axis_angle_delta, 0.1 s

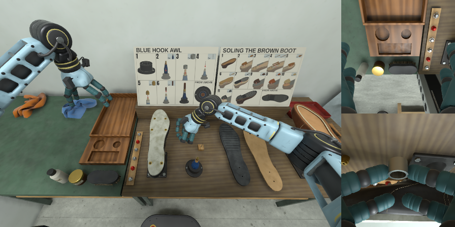R 469 -30 95, -7 49 -87, -99 -15 -1, 15, tips 19 -15 109, 19 16 109, -19 12 107, -19 -12 107. L 498 314 286, 0 0 -100, 0 -100 0, 112, tips 19 66 131, 19 -66 131, -19 -66 131, -19 66 131. Base. Camera 134 3 625, 67 1 -74, 2 -100 0

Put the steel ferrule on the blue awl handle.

right position: -5.7 -2.3 3.1; rotation: -0.01 0.11 0.99 5.0; gripper: 0.0; thumb: 0.0 0.4 -0.2; index: 0.0 -0.6 -0.3; middle: 0.0 -0.2 -0.1; ring: 0.0 0.2 -0.1
left position: 0.0 0.0 0.0; rotation: 0.62 -0.79 0.01 0.1
base: 0.0 0.0 0.0
